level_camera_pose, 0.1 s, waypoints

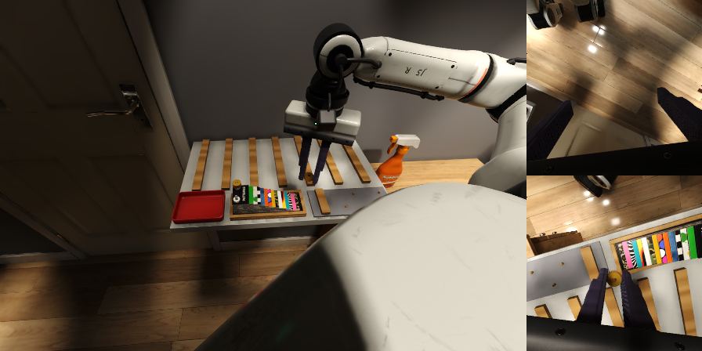R 108 351 341, 1 100 0, -93 1 36, 21. L -404 203 16, 0 100 0, -76 0 -65, 128. Base. Head -40 46. Camera 457, 0 72 70, 100 0 0
R527588335501600500407501536021 L399551254500600500424500435128 B500500500 E500500

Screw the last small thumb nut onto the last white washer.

R519588334500600501403500523011
